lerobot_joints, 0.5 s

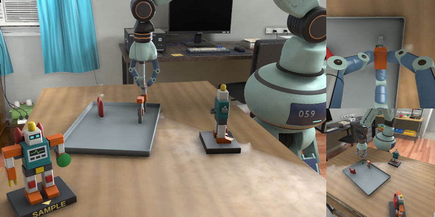R joints 88 44 85 2 52 -137, -29 -577 113, -12 2 -99, 67 74 -7, 18, tips 0 -18 147, 15 9 146, -14 9 147. Torso joints 269. Base. Camera 1053 -667 423, -93 14 -35, 14 99 1
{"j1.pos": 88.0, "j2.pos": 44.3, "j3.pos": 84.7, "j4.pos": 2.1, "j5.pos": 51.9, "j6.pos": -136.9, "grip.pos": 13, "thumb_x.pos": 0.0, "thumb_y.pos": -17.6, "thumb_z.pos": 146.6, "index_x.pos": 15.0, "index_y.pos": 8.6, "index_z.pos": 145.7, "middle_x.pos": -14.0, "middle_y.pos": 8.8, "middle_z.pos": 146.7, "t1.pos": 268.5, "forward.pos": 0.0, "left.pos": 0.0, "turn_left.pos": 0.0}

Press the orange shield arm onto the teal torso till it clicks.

{"j1.pos": 87.4, "j2.pos": 34.7, "j3.pos": 85.7, "j4.pos": 3.4, "j5.pos": 60.5, "j6.pos": -116.9, "grip.pos": 2, "thumb_x.pos": 0.0, "thumb_y.pos": -8.5, "thumb_z.pos": 143.2, "index_x.pos": 4.5, "index_y.pos": 1.1, "index_z.pos": 140.6, "middle_x.pos": -3.3, "middle_y.pos": 1.5, "middle_z.pos": 141.3, "t1.pos": 268.6, "forward.pos": 0.0, "left.pos": 0.1, "turn_left.pos": 0.0}
